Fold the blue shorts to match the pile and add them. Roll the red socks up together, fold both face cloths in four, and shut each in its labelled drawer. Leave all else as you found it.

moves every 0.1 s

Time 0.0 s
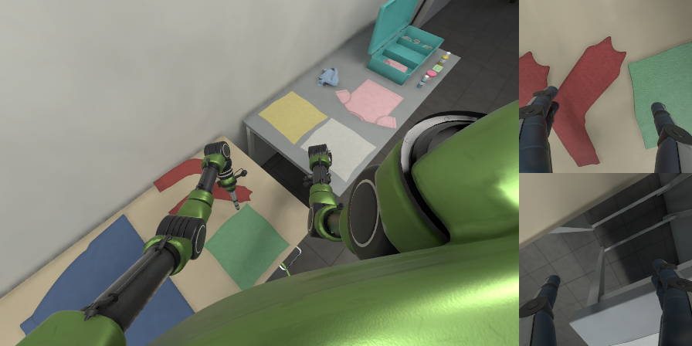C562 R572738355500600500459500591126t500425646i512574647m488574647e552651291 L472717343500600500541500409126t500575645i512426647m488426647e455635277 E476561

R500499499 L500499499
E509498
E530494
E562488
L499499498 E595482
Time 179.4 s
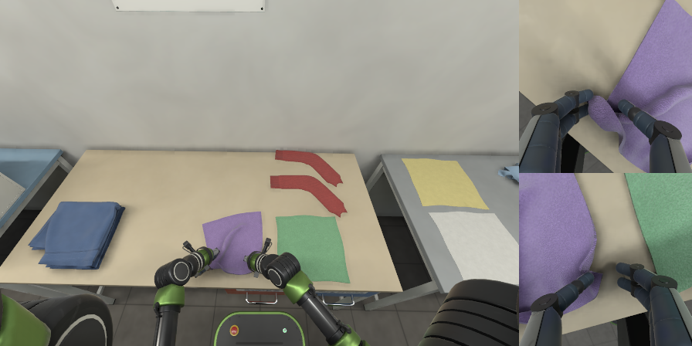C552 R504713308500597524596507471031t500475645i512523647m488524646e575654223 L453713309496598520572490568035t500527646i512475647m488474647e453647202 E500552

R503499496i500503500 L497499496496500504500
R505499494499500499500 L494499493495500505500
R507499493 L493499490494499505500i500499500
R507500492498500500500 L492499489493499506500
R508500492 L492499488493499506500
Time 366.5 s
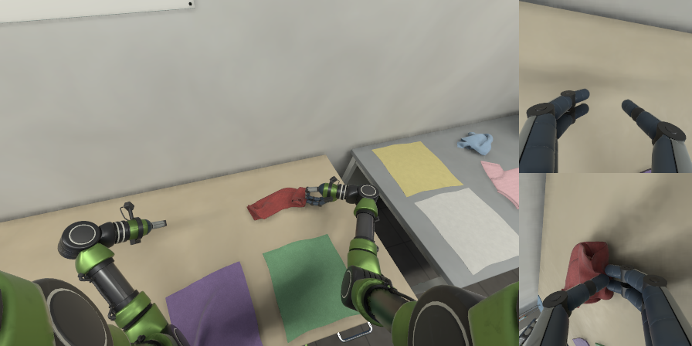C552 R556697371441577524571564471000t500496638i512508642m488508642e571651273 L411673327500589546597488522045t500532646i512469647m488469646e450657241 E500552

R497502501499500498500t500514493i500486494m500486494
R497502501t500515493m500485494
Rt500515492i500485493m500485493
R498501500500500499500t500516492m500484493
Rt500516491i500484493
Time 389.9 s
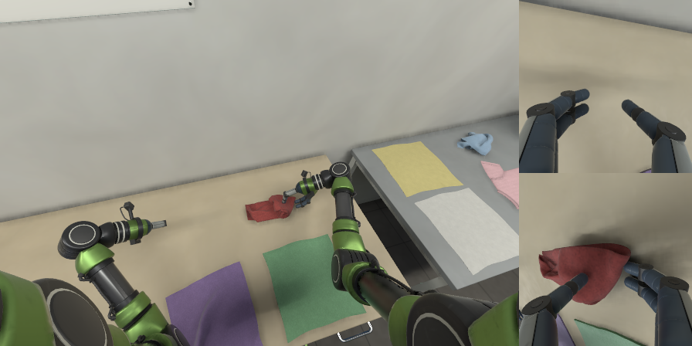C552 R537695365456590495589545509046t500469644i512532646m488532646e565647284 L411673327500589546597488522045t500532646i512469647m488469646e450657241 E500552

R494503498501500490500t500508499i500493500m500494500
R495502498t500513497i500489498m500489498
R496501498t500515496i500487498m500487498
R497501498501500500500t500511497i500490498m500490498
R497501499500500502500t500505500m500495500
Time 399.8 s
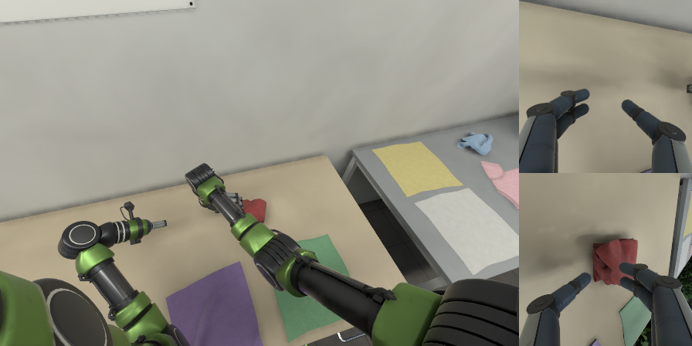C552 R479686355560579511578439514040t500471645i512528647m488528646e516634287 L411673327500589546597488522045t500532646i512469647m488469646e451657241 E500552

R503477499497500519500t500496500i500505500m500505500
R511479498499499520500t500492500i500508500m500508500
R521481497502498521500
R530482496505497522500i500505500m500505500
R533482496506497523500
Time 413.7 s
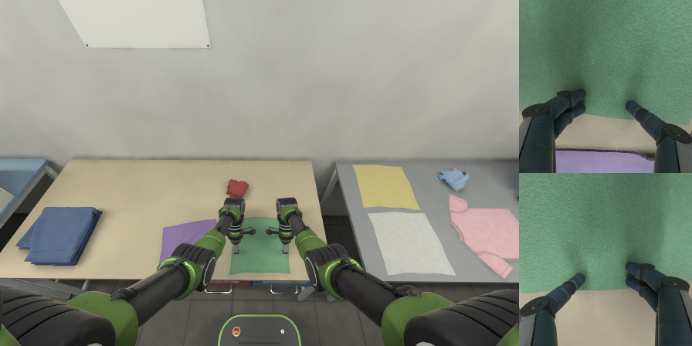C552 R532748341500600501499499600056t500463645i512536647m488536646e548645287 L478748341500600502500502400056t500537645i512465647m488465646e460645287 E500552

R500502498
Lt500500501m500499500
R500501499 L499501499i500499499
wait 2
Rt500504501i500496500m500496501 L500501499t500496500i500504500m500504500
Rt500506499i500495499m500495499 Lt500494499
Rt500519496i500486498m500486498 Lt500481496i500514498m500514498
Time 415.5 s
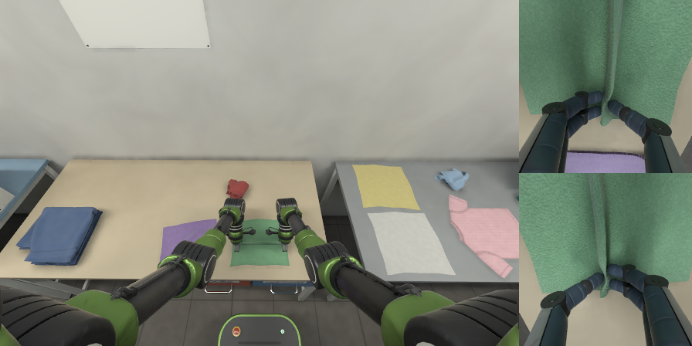C552 R532749341500600502499498600005t500489643i512511644m488512644e548645288 L478749341500600502500502400006t500512642i512488644m488489644e460644289 E500552

Rt500495502i500504502m500504502 Lt500505502i500496502m500495502
R501501499t500491502i500508502m500508502 Lt500508502i500493502m500492502
Rt500489502i500510502m500510502 Lt500510502i500491502m500490502
Rt500489502i500510502m500510502 Lt500509502i500490502m500491502
Rt500491502i500508502m500509502 L499501498t500508502i500491502m500492502
Rt500492502i500507501m500507502 Lt500507502i500492501m500493502
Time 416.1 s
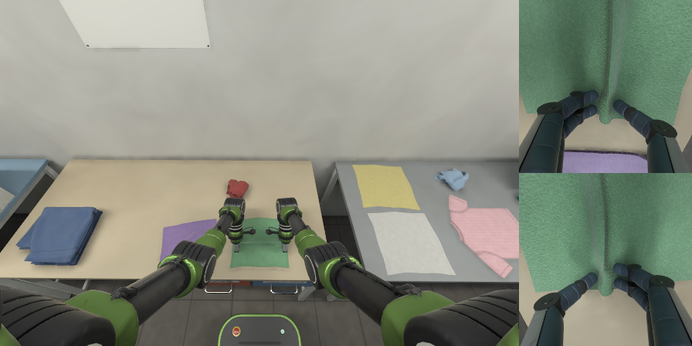C552 R532748342500600502499498600023t500480644i512520646m488519646e548645288 L478748342500600502500502400022t500520644i512481646m488481646e460644289 E500552

R500501498t500493502i500506501m500507502 Lt500507502i500493501m500493502
Rt500500501i500499501m500499501 Lt500499501i500501501m500501501
Rt500505499i500495499m500496499 Lt500495499i500505499m500504499
Rt500517494i500486496m500487496 L499501498t500483494i500514496m500513496
Rt500527487i500478491m500479491 Lt500473487i500522492m500522492
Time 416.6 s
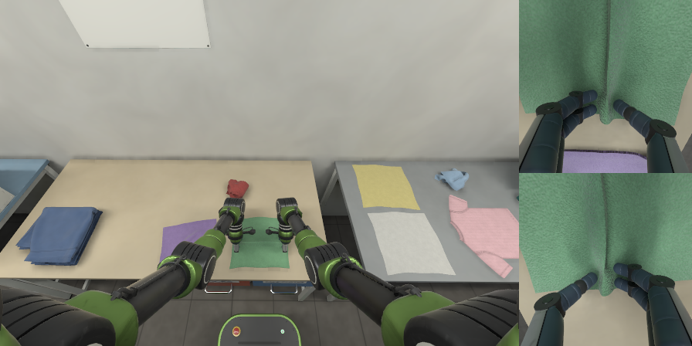C552 R532748341500600502499498600016t500483644i512517645m488517645e548645288 L478748341500600502500502400016t500516644i512483645m488483645e460644288 E500552

Rt500525487i500479491m500479491 Lt500475487i500521492m500521492
Rt500516492i500485494m500484494 L500500499t500483491i500516494m500516494
hold
R500500498 Lt500483491i500515494m500515494
R500501498t500517492i500485494m500485494 L500501499
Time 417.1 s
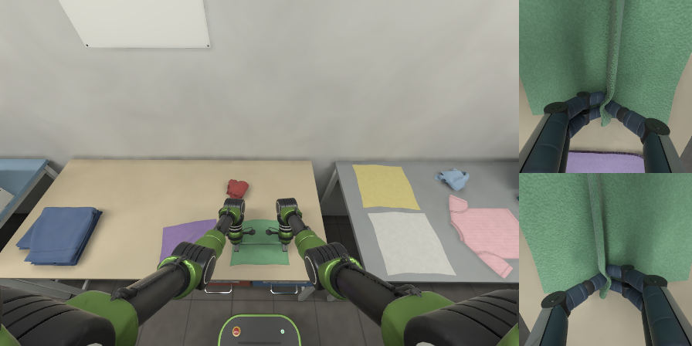C552 R532749341500600502499498600000t500493640i512509643m488509643e548645287 L478749341500600502500502400000t500507640i512491643m488491643e460645288 E500552

R500501499 Lt500483491
R501501499 Lt500483492i500514494m500514494
R501502499t500516492 Lt500484492
Rt500514493i500487495m500486495 Lt500485493i500513495m500513495
R500501499t500513494i500488495m500487495 L500501499t500486493i500512495m500512495
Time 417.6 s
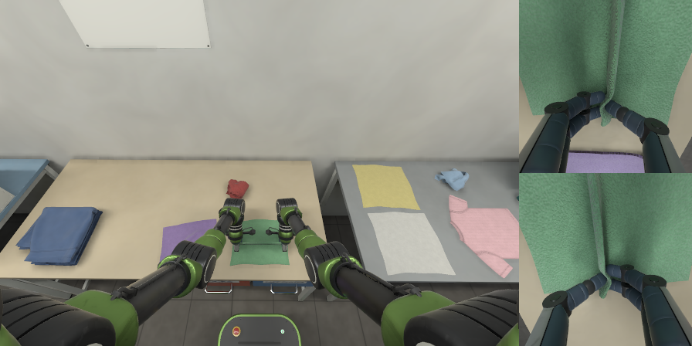C552 R532749341500600502499498600000t500493641i512509644m488509644e548645288 L478749341500600502500502400000t500508641i512491644m488491644e460644289 E500552

Rt500516492i500486494m500485494 Lt500483492i500514494m500514494
Rt500518490i500484493m500483493 Lt500481490i500516493m500516493
Ri500483492m500483492
Rt500519489 Lt500481489i500517492m500517492
Rm500483492
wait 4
R501500499t500516491i500485493m500485493 L500500499t500483491i500514494m500515494
R501498500t500505498i500495498m500495498 L500498499t500494498i500505498m500505498
R501497500499501501500t500491504i500507502m500507502 L499497499t500508503i500493502m500493502
R501496500t500487504i500510502m500510502 L499496500t500512504i500490502m500490502
R500496501t500482504i500515502m500514502 Lt500517504i500486502m500485502
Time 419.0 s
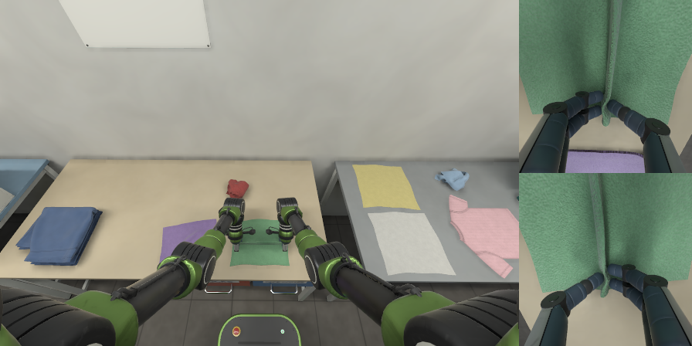C552 R532748341500600501500499600009t500487644i512513645m488513645e548645288 L478748341500600502500502400009t500513644i512487645m488487645e460645288 E500552

R500497501t500488503i500509502m500510502 L500497501i500490502m500489502
R500498502t500487501i500508501m500512501 Lt500514501i500490501m500490501
R500498502t500490500m500511500 L500498501t500511500i500495500m500493500
R500499502t500490500i500504500m500510500 L500499501t500510500i500496500m500496500
R500499502t500495500i500505500m500507500 L500499502t500505500i500496500m500497500
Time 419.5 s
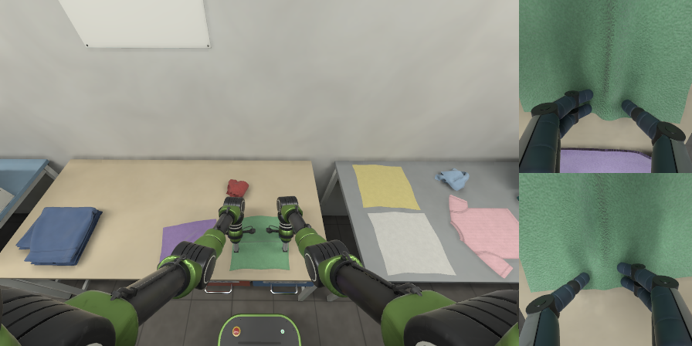C552 R532748342500600501500499600041t500469646i512525647m488529647e548644289 L478748342500600502500502400040t500532646i512475647m488474647e460644288 E500552

R500499502t500501500m500500499 Lt500498500i500497500
R500498502t500502500i500505500m500499500 L500498501t500498500i500496500m500496500
R500498502 L500498501m500497500
R500498502t500499500i500504500m500502501 L500498501t500502500i500496500m500496500
R500498502m500502500 L500498501m500497500
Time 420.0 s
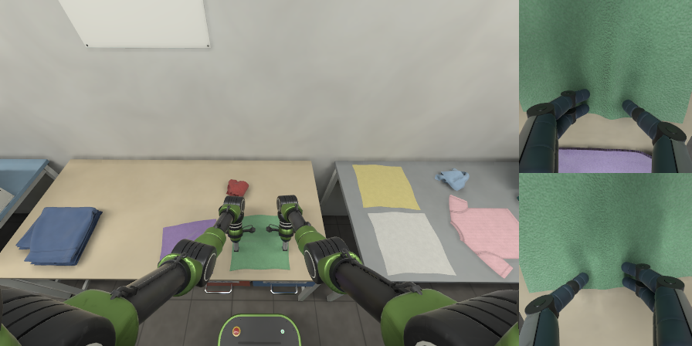C552 R532747343500600501500499600047t500467646i512531647m488531647e548643290 L478747343500600502500502400046t500533646i512469647m488469647e460644289 E500552

R500498502 L500498501
hold
hold
hold
R500500500i500499500m500499500 L500500500t500499500m500501500
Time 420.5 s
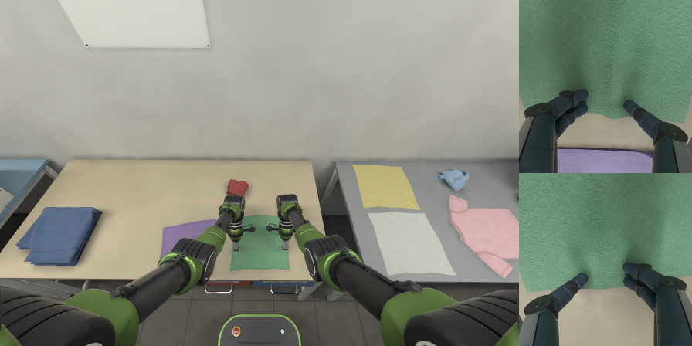C552 R532747344499600501500499600049t500466646i512533647m488533647e547642291 L478747343500600502500502400050t500534646i512468647m488467647e460643290 E500552

R500500501 L500500501
R500500503501500499500 L500500503
R500500503 L499500503
L499500502
R500499501t500501500
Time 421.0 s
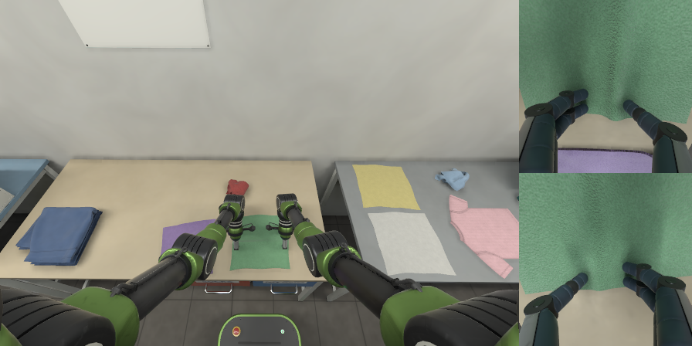C552 R532748346500600501500499600048t500466646i512532647m488532647e547641294 L477748345500600501500501400049t500534646i512468647m488468647e461642292 E500552

R500499499
hold
Rt500500499
hold
Lt500499499
R500500499 L500500499
R500502499 L500501499
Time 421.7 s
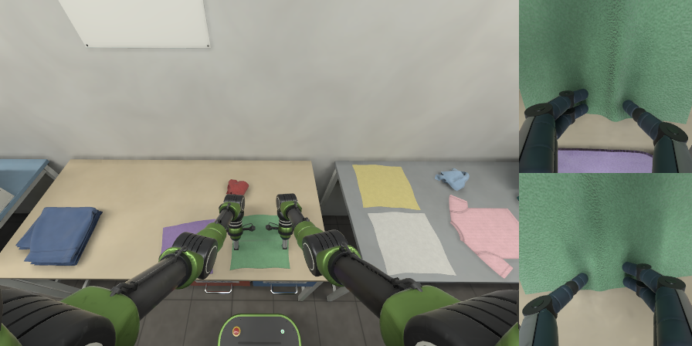C552 R532748346500600501500499600048t500467645i512532647m488532647e547640294 L477748345500600502500502400048t500533645i512468647m488468647e461641293 E500552

R500503499
R500503499 L500501498t500500501
Rt500500501 L500501498i500501500m500499500
R500501498t500501501i500501500
L500502499t500501500
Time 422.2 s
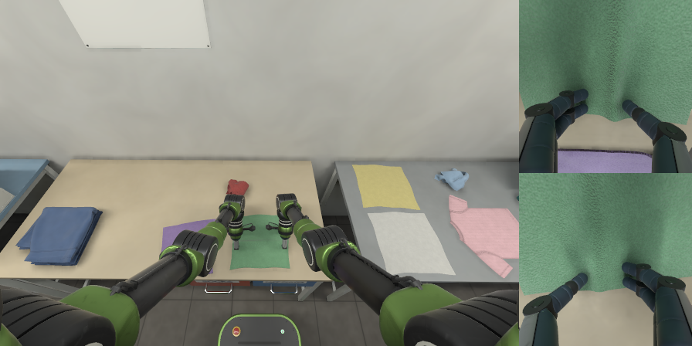C552 R532748347500600501500499600048t500466645i512531647m488531646e546639297 L478748345500600502500502400047t500532646i512468647m488468647e461640295 E500552

Rt500504500i500497500m500497500 Lt500497500i500504500m500504500
Rt500506499i500495500m500496500 Lt500489498i500508499m500508499
Rt500518495i500486497m500486497 L500502498t500479494i500516496m500515496
Rt500528490i500478494m500478494 Lt500473490i500521494m500521494
Rt500526489i500478493m500478493 Lt500480492i500517495m500517495
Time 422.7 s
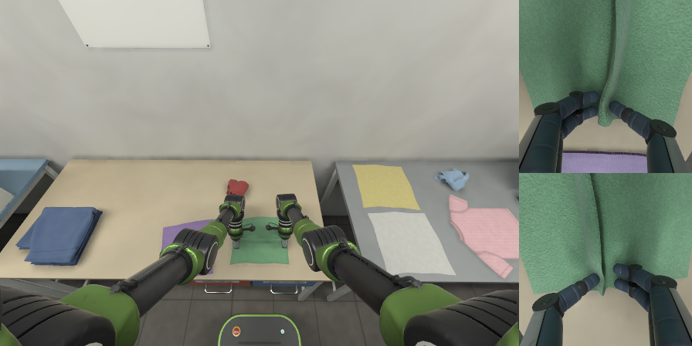C552 R532749346500600501500499600009t500489639i512515643m488515643e546639297 L478749345500600502500502400007t500509639i512485643m488486642e461640295 E500552

R500500498t500516494i500484495m500485496 Lt500491498i500510498m500510499
R500500498t500503501i500494500m500494500 L500499498t500501503i500502501m500502501
R500500498t500497504i500499502m500500502 L500500498t500504504i500499502m500499502
R500501498t500496504i500501502m500501502 L499501498t500504504i500499502m500498502
Rt500495504i500502502m500502502 Lt500504503i500498502m500498502
